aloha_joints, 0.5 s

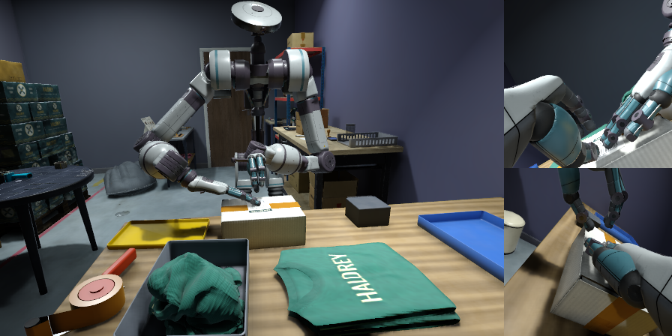R joints 27 45 -29 99 90 -66 -63, 562 -202 59, 4 21 -98, 14 97 21, 38, tips 72 128 92, 38 180 117, 5 193 121. L joints 14 17 -57 121 -58 -67 66, 520 -74 155, 72 -1 -70, -70 -1 -72, 21, tips 21 -37 153, 30 -79 155, 6 -78 154. Torso joints 562. Base. Camera 1473 -172 473, -96 8 -26, 9 100 -3
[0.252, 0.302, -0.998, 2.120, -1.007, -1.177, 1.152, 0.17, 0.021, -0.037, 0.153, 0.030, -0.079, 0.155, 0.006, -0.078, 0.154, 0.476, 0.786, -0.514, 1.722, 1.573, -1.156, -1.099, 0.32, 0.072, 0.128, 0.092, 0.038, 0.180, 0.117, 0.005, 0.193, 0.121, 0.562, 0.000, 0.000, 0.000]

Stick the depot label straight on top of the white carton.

[0.253, 0.302, -0.997, 2.125, -1.006, -1.179, 1.148, 0.17, 0.022, -0.037, 0.154, 0.029, -0.078, 0.154, 0.006, -0.078, 0.155, 0.509, 0.785, -0.558, 1.727, 1.509, -1.187, -1.054, 0.19, 0.072, 0.128, 0.092, 0.038, 0.176, 0.121, 0.013, 0.179, 0.136, 0.561, 0.000, 0.000, 0.000]
